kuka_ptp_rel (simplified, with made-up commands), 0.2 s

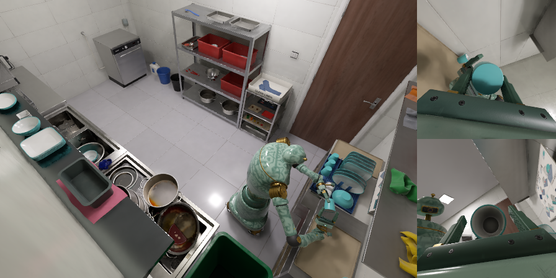R joints 64 57 -85 92 -105 -102 82, 485 -219 1043, 11 61 78, 99 1 -15, 94. L joints 46 6 -48 111 57 -38 -122, 481 -155 1045, 35 -94 5, -53 -15 84, 60. Torso joints 254. Base. Camera -202 -1011 2499, -19 62 -76, 95 30 1

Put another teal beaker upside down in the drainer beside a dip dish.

R: PTP_REL {A1 -1.47, A2 2.99, A3 0.57, A4 -1.19, A5 1.25, A6 -1.17, A7 3.15}
L: PTP_REL {A1 0.52, A2 2.22, A3 0.82, A4 2.54, A5 0.41, A6 -3.03, A7 2.63}
L: GRIP(50.4)
